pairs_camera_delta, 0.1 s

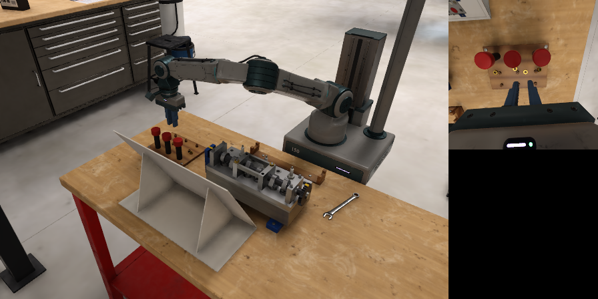R -201 -105 1292, 0 82 58, -81 -34 48, 18. Base. Camera 783, 0 -81 -58

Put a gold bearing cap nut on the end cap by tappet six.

position x=-5 y=+30 z=+26 rotation rx=+0.3 ry=-0.2 rz=+0.3 | base forward=+0 left=+0 turn_left=+0.0
